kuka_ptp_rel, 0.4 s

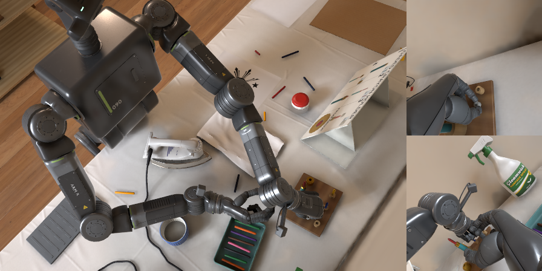R joints 35 20 -70 83 111 30 21, 542 58 119, 40 92 0, 92 -40 -1, 35, tips 15 22 124, 24 72 125, 6 72 125, -10 40 66, -22 39 60. L joints 64 0 -67 35 18 -72 76, 657 117 25, -5 7 -100, -82 -57 0, 0, tips 15 -37 125, 16 -61 125, 7 -44 67, -10 -40 60, -21 -41 54. Torso joints 303. Base. Camera 794 -282 1270, -41 29 -86, 75 65 -14

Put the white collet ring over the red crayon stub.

R: PTP_REL {A1 -0.02, A2 0.02, A3 0.00, A4 0.06, A5 0.00, A6 0.03, A7 -0.03}
R: GRIP(35.5)
L: PTP_REL {A1 1.00, A2 2.79, A3 1.26, A4 7.04, A5 0.72, A6 -5.07, A7 -0.53}
L: GRIP(0.0)
